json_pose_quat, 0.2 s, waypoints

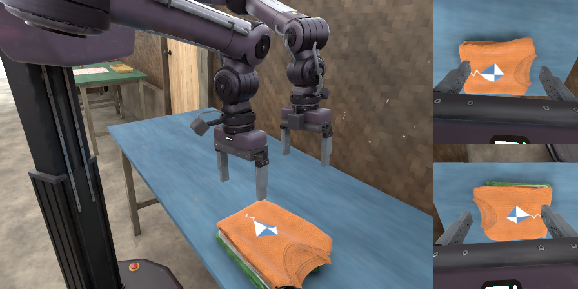R 489 -53 249, 13 -8 -99, -85 51 -15, 106. L 600 129 251, 14 -8 -99, 84 -51 16, 105. Base. Camera 613 -517 568, -33 84 -43, 93 37 1
{"right": {"position": [0.489, -0.053, 0.249], "rotation": [0.037, -0.491, 0.868, -0.066], "gripper": 0.106}, "left": {"position": [0.600, 0.129, 0.251], "rotation": [0.068, 0.869, 0.489, 0.040], "gripper": 0.105}, "base": [0.000, 0.000, 0.000]}

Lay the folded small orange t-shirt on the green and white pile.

{"right": {"position": [0.491, -0.056, 0.266], "rotation": [0.035, -0.491, 0.868, -0.063], "gripper": 0.110}, "left": {"position": [0.603, 0.129, 0.270], "rotation": [0.061, 0.869, 0.489, 0.037], "gripper": 0.110}}
